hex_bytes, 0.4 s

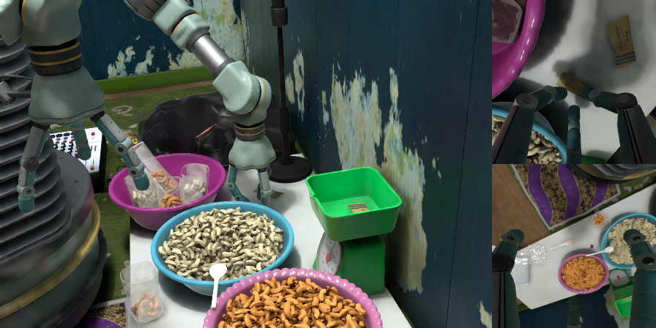R -242 349 677, 0 100 0, 71 0 70, 142, tips 0 -82 147, 71 41 147, -71 41 147. L -31 632 1066, 0 100 0, 52 0 86, 24, tips 0 21 147, 17 -10 146, -17 -10 147. Camera 777, -4 46 89, 100 8 0

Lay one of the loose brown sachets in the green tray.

8008008008008008000008008008008008008008008008007C67E17077FC803593AB280081C7FD800800800800800800
